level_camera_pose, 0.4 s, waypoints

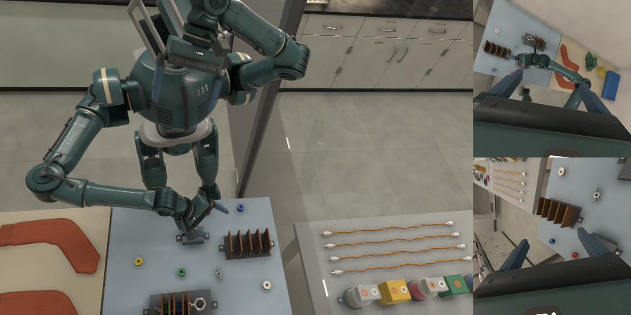R 42 942 373, 67 74 4, -60 58 -55, 96. L -53 500 470, -20 83 -52, -93 -33 -18, 110. Base. Camera 1153, 10 83 55, 99 -12 0
R511735343567574504440558445096 L487625368480583448407467482110 B500500500

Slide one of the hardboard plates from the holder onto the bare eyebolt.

R518735342567574506426565518096 L487625368480583447407467483110
